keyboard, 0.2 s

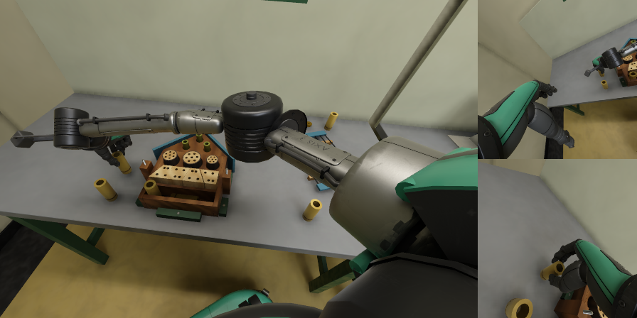R -337 428 379, -1 100 3, -24 -3 97, 23, tips 15 29 124, 24 66 125, 6 68 126, -10 43 57, -21 41 51. L -464 109 90, 0 100 0, 32 0 -95, 96, tips 15 12 123, 21 -106 124, 4 -106 125, -13 -107 122, -28 -104 102. Base. Head -28 43. Camera 505, 3 74 67, 100 -4 0

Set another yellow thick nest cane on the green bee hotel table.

R> f1 x15 thumb -1 -3 0 middle 0 1 1
